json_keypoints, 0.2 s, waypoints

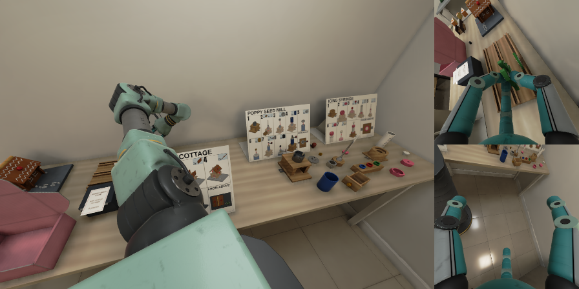R 234 -398 1253, 59 48 -65, 63 -78 0, 142, tips 0 -82 147, 71 41 147, -71 41 147. L 23 786 973, -79 23 -57, 30 95 -3, 2, tips 0 14 146, 6 -4 144, -4 -4 146. Base. Head 62 40. Camera 60 76 1444, 36 68 -64, 88 -47 0
{"right": {"points": [163.5, -455.8, 1331.1, 182.9, -335.6, 1252.8, 285.3, -461.3, 1253.0], "thumb": [0.0, -81.8, 146.7], "index": [70.7, 40.8, 146.7], "middle": [-70.7, 40.8, 146.7]}, "left": {"points": [117.4, 758.4, 1041.4, 25.9, 796.3, 972.8, 19.4, 775.3, 973.4], "thumb": [0.0, 14.1, 145.7], "index": [6.0, -3.7, 144.1], "middle": [-4.4, -4.0, 145.6]}, "base": [0.0, 0.0, 0.000], "head": [1.083, 0.700]}

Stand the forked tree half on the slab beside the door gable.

{"right": {"points": [165.2, -456.4, 1331.3, 183.2, -336.1, 1252.7, 286.9, -460.6, 1252.9]}, "left": {"points": [117.0, 755.6, 1054.7, 27.1, 799.4, 986.0, 16.7, 765.4, 987.2], "thumb": [0.0, -6.0, 134.2], "index": [-16.8, 9.6, 125.8], "middle": [18.4, 10.7, 125.3]}, "base": [0.5, -0.2, 0.000], "head": [1.078, 0.699]}
